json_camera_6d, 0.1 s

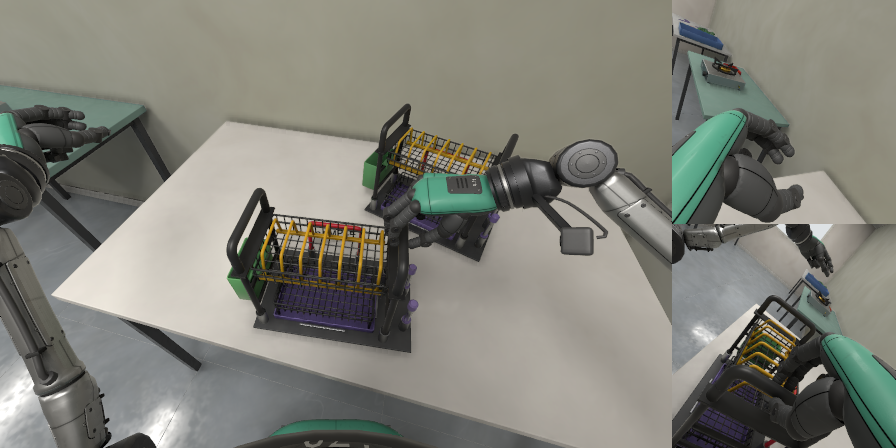R 108 24 435, -33 59 74, -93 -34 -14, 13, tips 16 35 122, 23 63 124, 6 64 124, -10 40 64, -21 39 57. L -390 -153 443, 27 -42 87, 92 39 -9, 31, tips 15 -24 124, 24 -69 125, 6 -70 125, -10 -41 66, -22 -39 60. Base. Head 0 46. Camera 618, 0 -66 -75
{"right": {"position": [0.108, 0.024, 0.435], "rotation": [-0.167, 0.734, -0.658, -0.930, -0.338, -0.141], "gripper": 0.013, "thumb": [0.016, 0.035, 0.122], "index": [0.023, 0.063, 0.124], "middle": [0.006, 0.064, 0.124], "ring": [-0.010, 0.040, 0.064], "little": [-0.021, 0.039, 0.057]}, "left": {"position": [-0.390, -0.153, 0.443], "rotation": [0.299, -0.818, -0.492, 0.916, 0.391, -0.093], "gripper": 0.031, "thumb": [0.015, -0.024, 0.124], "index": [0.024, -0.069, 0.125], "middle": [0.006, -0.070, 0.125], "ring": [-0.010, -0.041, 0.066], "little": [-0.022, -0.039, 0.060]}, "base": [0.000, 0.000, 0.000], "head": [0.000, 0.800]}

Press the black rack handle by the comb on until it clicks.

{"right": {"position": [0.109, 0.022, 0.435], "rotation": [-0.167, 0.730, -0.663, -0.930, -0.340, -0.139], "gripper": 0.025, "thumb": [0.015, 0.026, 0.124], "index": [0.023, 0.067, 0.126], "middle": [0.006, 0.066, 0.125], "ring": [-0.010, 0.040, 0.066], "little": [-0.021, 0.039, 0.059]}, "left": {"position": [-0.390, -0.153, 0.443], "rotation": [0.299, -0.818, -0.491, 0.916, 0.391, -0.093], "gripper": 0.030, "thumb": [0.015, -0.024, 0.124], "index": [0.024, -0.069, 0.125], "middle": [0.006, -0.070, 0.125], "ring": [-0.010, -0.041, 0.066], "little": [-0.021, -0.039, 0.060]}, "base": [0.000, 0.000, 0.000], "head": [0.000, 0.800]}
